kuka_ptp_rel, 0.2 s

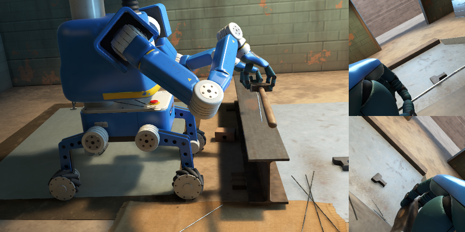R joints 47 31 -38 121 28 -109 61, 523 -60 393, -2 -1 -100, 100 -1 -2, 56, tips 14 13 124, 24 78 125, -2 90 126. L joints 10 47 -21 126 27 -62 52, 534 180 310, 20 -29 -93, -98 -2 -21, 0, tips 17 -38 106, 19 -51 108, 7 -45 63. Torso joints 19. Base. Camera 379 -1467 784, -12 94 -33, 99 10 -8

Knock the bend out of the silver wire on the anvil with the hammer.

R: GRIP(41.3)
